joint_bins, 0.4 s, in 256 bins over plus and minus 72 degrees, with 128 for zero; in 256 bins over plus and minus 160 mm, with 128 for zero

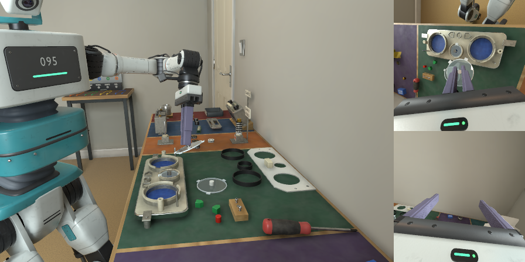R joints 41 54 26 139 -103 83 17, 427 -273 496, 91 41 -7, 42 -90 11, 128. L joints 72 67 -69 117 97 -79 91, 412 217 120, 6 -35 -93, -66 68 -31, 13. Torso joints 336. Base. Camera 737 -504 395, -35 89 -29, 93 36 -3

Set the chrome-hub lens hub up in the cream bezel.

128 128 128 128 128 128 128 255 134 113 124 127 124 120 95 17 128 128 128 128
